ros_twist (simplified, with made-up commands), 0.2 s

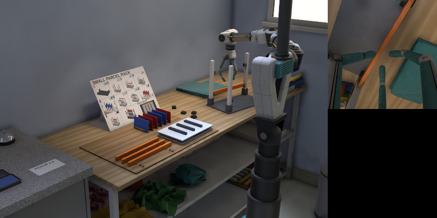R 610 -633 144, 1 -1 -100, 98 -21 1, 34, tips 0 -24 199, 20 12 199, -21 12 199. Base. Camera -752 1661 945, 60 -72 -36, -77 -64 0

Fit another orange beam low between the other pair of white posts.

twist: {linear: {x: -0.009, y: 0.049, z: 0.230}, angular: {x: 0.00, y: 0.00, z: 0.00}}
gripper: {position: 0.034}
thumb: {thumb_x: 0.000, thumb_y: 0.000, thumb_z: 0.000}
index: {index_x: 0.000, index_y: 0.000, index_z: 0.000}
middle: {middle_x: 0.000, middle_y: 0.000, middle_z: 0.000}
cmd_vel: {linear: {x: 0.000, y: 0.000}, angular: {z: 0.00}}
